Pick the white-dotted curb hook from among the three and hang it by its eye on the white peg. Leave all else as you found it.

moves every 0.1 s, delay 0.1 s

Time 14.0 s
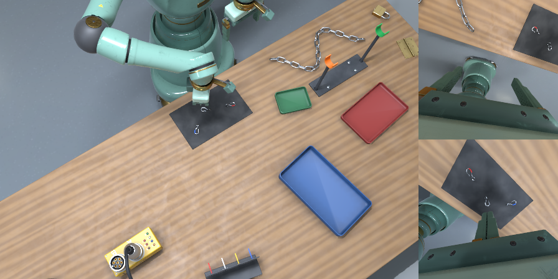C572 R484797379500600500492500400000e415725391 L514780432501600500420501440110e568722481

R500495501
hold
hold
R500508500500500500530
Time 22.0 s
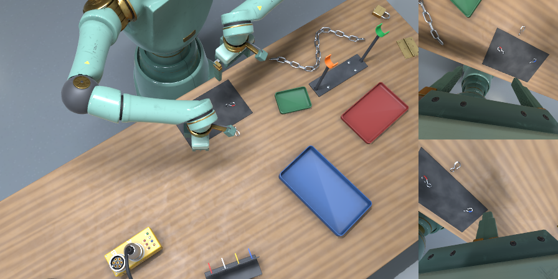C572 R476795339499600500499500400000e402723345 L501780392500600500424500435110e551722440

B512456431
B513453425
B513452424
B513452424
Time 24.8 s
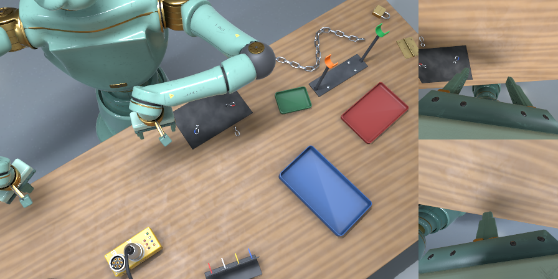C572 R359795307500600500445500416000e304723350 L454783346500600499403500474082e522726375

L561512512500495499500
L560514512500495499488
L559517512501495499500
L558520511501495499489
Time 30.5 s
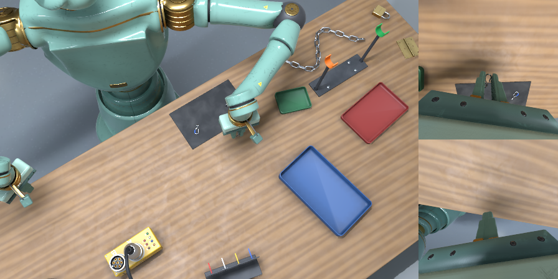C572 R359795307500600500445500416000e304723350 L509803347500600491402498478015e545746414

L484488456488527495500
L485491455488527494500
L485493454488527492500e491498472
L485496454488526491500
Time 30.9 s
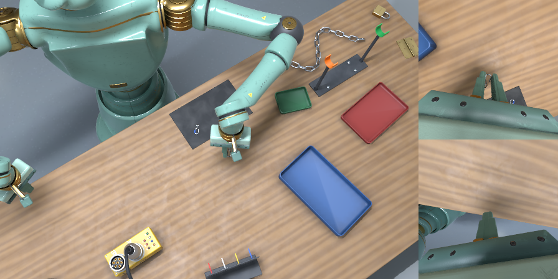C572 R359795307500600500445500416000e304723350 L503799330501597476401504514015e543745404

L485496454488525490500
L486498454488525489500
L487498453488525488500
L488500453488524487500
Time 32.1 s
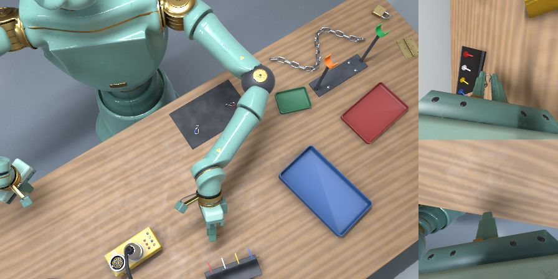C572 R359795307500600500445500416000e304723350 L489800270504573432480567571015e522754372

L505502485495506493500
L503502493497503496500
L501501498
hold
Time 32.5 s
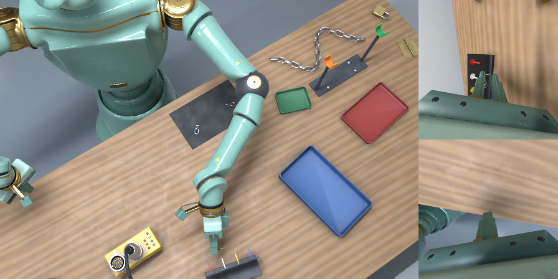C572 R359795307500600500445500416000e304723350 L491801262505568426496574567015e519756369

L501499500
hold
hold
hold
L499499497
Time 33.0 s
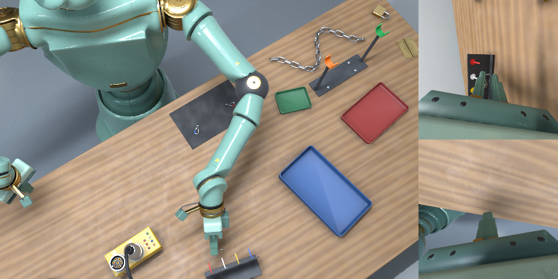C572 R359795307500600500445500416000e304723350 L491801262505567426497574567015e519756369

L498499493
L499498490
L500498489
L502499490
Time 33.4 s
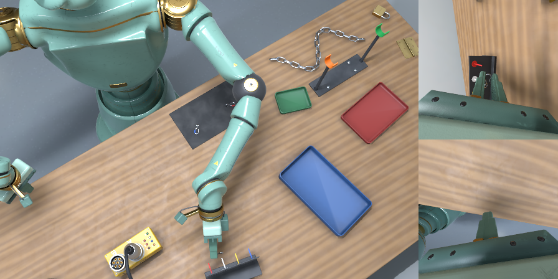C572 R359795307500600500445500416000e304723350 L490801259505567426497574567015e516756367

L503499492
L503499493
L502499493
L502499495
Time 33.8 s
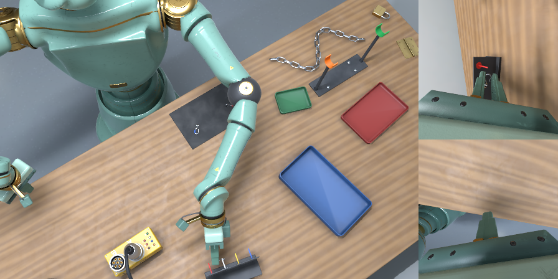C572 R359795307500600500445500416000e304723350 L491801255505567426497574567015e513756364

L502500497
hold
L500499500
hold
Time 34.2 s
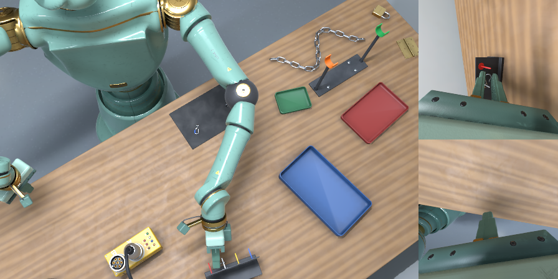C572 R359795307500600500445500416000e304723350 L492801253505567426497574567015e511756363

hold
L500499500500500500504
hold
L500499501
L500497504
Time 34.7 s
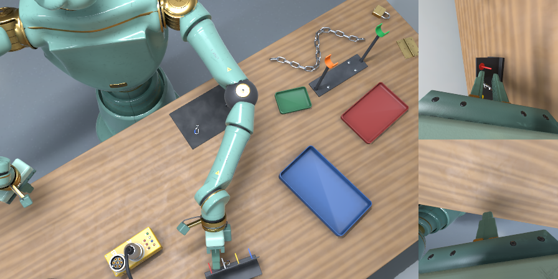C572 R359795307500600500445500416000e304723350 L492800253505567426497574567019e511756363

L499493508
L497487514
L496480519500500500517
L491473524e518484513
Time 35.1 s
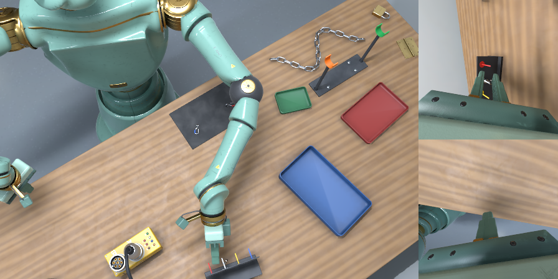C572 R359795307500600500445500416000e304723350 L491797257505567426497574567019e514755365

L487469526500501500540e517481513
L486472523500501500540
L488477518501500500540
L491484512501500500535
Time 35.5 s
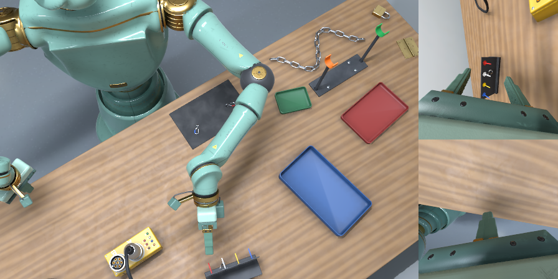C572 R359795307500600500445500416000e304723350 L486785267505567426497574567090e522748371

L494489508
L497494505
hold
hold
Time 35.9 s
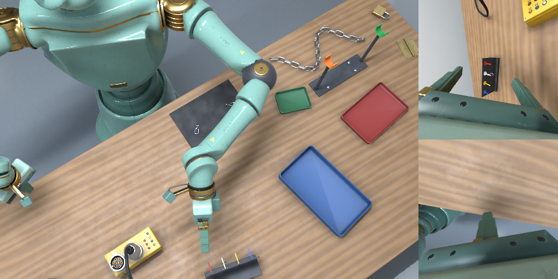C572 R359795307500600500445500416000e304723350 L485781270505567426497574567110e523746372

hold
hold
hold
hold
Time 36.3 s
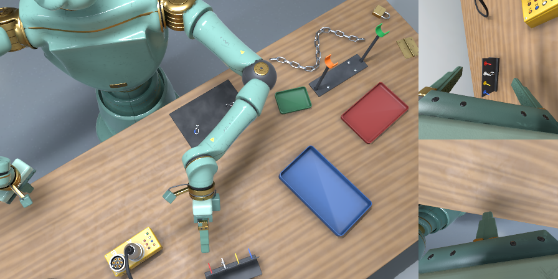C572 R359795307500600500445500416000e304723350 L484781270505567426497574567110e523746372

hold
hold
hold
hold
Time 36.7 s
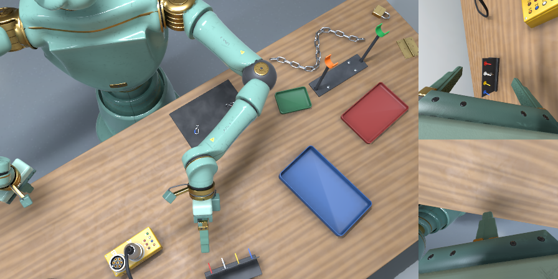C572 R359795307500600500445500416000e304723350 L484781270505567426497574567110e523746372

hold
hold
hold
hold
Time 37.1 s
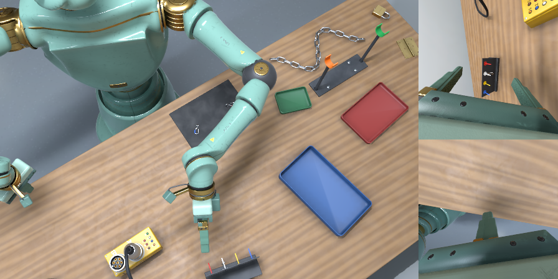C572 R359795307500600500445500416000e304723350 L484781270505567426497574567110e523746372

hold
hold
hold
hold
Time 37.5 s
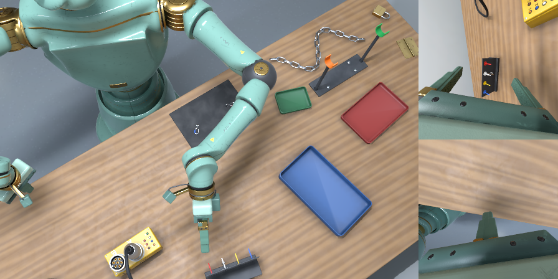C572 R359795307500600500445500416000e304723350 L484781270505567426497574567110e523746372

hold
hold
hold
hold
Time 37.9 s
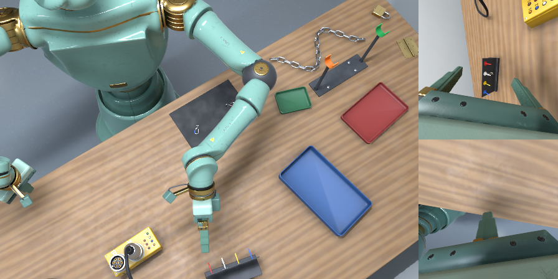C572 R359795307500600500445500416000e304723350 L484781270505567426497574567110e523746372

hold
hold
hold
hold
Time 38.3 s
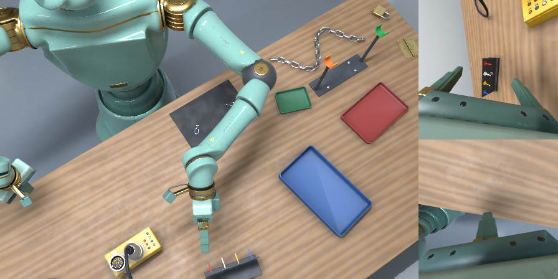C572 R359795307500600500445500416000e304723350 L484781270505567426497574567110e523746372

done
